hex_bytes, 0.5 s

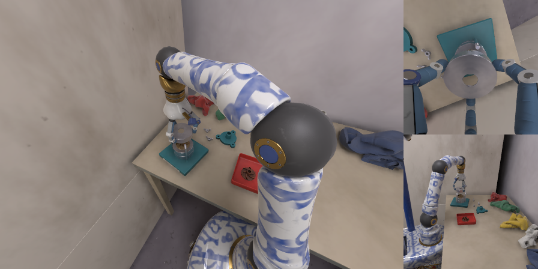R -80 404 392, 0 100 1, -100 0 -9, 79, tips 0 -49 146, 42 23 146, -39 23 147. Base. Camera 554, 0 73 68, 100 0 0

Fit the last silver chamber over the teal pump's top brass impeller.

7FC80289A8008008008C7800800800800800800800800800800800800
